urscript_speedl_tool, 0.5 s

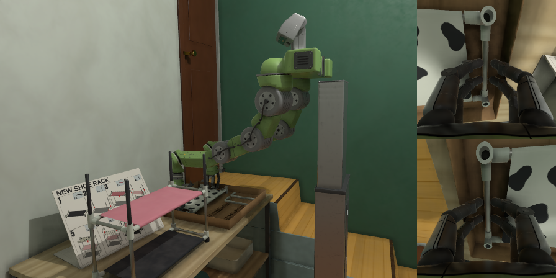R 15 561 1863, 5 99 11, -46 12 -88, 13, tips 19 -13 147, 18 15 145, -18 15 146, -18 -15 147. L -178 553 1491, -5 99 -11, -46 -12 -88, 12, tips 18 14 146, 18 -13 146, -18 -14 146, -18 13 146. Base. Camera 1373, 0 14 99, 100 3 0

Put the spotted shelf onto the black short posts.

speedl(in_tool([0.001, 0.000, 0.005, 0.00, 0.00, 0.00]), a=5) # right
rq_move(227) # right
set_thumb([0.000, 0.000, 0.000]) # right
set_index([0.000, 0.000, 0.000]) # right
set_middle([0.000, 0.000, 0.000]) # right
set_ring([0.000, 0.000, 0.000]) # right
speedl(in_tool([0.001, -0.004, 0.027, -0.01, 0.00, 0.00]), a=5) # left
rq_move(225) # left
set_thumb([0.000, 0.000, 0.000]) # left
set_index([0.000, 0.000, 0.000]) # left
set_middle([0.000, 0.000, 0.000]) # left
set_ring([0.000, 0.002, 0.000]) # left
set_base([0.000, 0.000, 0.000])
